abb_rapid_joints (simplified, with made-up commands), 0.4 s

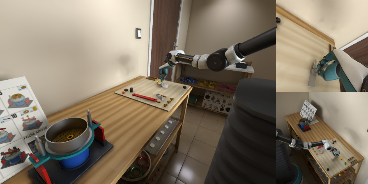R joints 47 18 44 14 -54 -3, 649 -430 85, 0 0 -100, 98 -18 0, 2, tips 15 37 124, 24 52 126, 6 56 125, -10 41 66, -21 39 59. Torso joints 389. Base. Camera 155 489 425, 58 -71 -41, -77 -64 2
MoveAbsJ [47.3,18.5,43.5,14.4,-54.5,-3.4], v10, fine, tool0;
g_MoveTo 1.8;
Set_thumb [15.2,36.7,124.4];
Set_index [23.9,51.6,125.6];
Set_middle [6.3,55.5,125.2];
Set_ring [-9.8,40.6,65.9];
Set_little [-21.3,39.0,59.5];
Set_torso [389.4];
Set_base [0.0,0.0,0.0];

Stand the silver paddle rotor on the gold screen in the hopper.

MoveAbsJ [46.5,19.0,49.7,14.1,-59.7,-2.0], v80, fine, tool0;
g_MoveTo 0.0;
Set_thumb [15.6,43.5,122.8];
Set_index [22.6,49.5,123.8];
Set_middle [6.3,52.8,123.4];
Set_ring [-9.8,40.5,60.4];
Set_little [-20.3,39.6,55.6];
Set_base [0.0,-0.2,0.0];
